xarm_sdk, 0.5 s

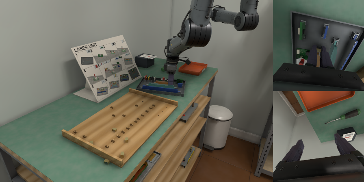R 398 -400 203, 48 -1 -88, 1 100 0, 94. L 285 18 27, 0 0 -100, -41 91 0, 15. Base. Camera -256 975 499, 58 -69 -44, -76 -64 0
right.set_servo_cartesian([397.7, -400.4, 203.4, -179.9, 28.7, 179.5])
right.set_gripper_position(850)
left.set_servo_cartesian([284.6, 18.3, 26.6, 180.0, 0.2, -155.7])
left.set_gripper_position(133)
base.move(0.0, 0.0, 0.0)

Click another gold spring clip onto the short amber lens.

right.set_servo_cartesian([397.4, -400.7, 203.4, -179.8, 28.7, 179.5])
left.set_servo_cartesian([284.9, 17.4, 26.5, 179.9, 0.2, -155.6])
left.set_gripper_position(269)
base.move(0.0, -0.1, 0.0)
